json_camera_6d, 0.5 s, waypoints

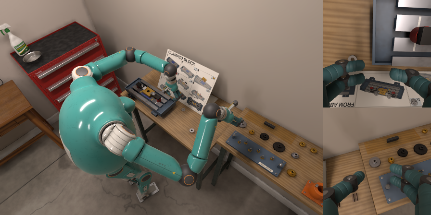R 371 47 986, 68 14 72, 49 65 -59, 41, tips 0 -30 145, 12 29 146, -12 29 147. L 71 -68 1279, 8 60 79, -69 -54 48, 36, tips 0 27 129, 12 -26 130, -12 -26 130. Base. Camera 1066, -11 -62 -78
{"right": {"position": [0.371, 0.047, 0.986], "rotation": [0.545, -0.748, -0.378, 0.485, 0.650, -0.585], "gripper": 0.041, "thumb": [0.000, -0.030, 0.145], "index": [0.012, 0.029, 0.146], "middle": [-0.012, 0.029, 0.147]}, "left": {"position": [0.071, -0.068, 1.279], "rotation": [-0.715, 0.591, -0.373, -0.694, -0.536, 0.481], "gripper": 0.036, "thumb": [0.000, 0.027, 0.129], "index": [0.012, -0.026, 0.130], "middle": [-0.012, -0.026, 0.130]}, "base": [0.000, 0.000, 0.000]}

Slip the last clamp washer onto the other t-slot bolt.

{"right": {"position": [0.371, 0.047, 0.986], "rotation": [0.545, -0.748, -0.378, 0.486, 0.650, -0.584], "gripper": 0.042, "thumb": [0.000, -0.031, 0.145], "index": [0.012, 0.029, 0.146], "middle": [-0.012, 0.029, 0.147]}, "left": {"position": [0.142, -0.017, 1.300], "rotation": [-0.827, 0.489, -0.277, -0.553, -0.619, 0.558], "gripper": 0.036, "thumb": [0.000, 0.027, 0.129], "index": [0.012, -0.026, 0.130], "middle": [-0.012, -0.026, 0.130]}, "base": [0.000, 0.000, 0.000]}
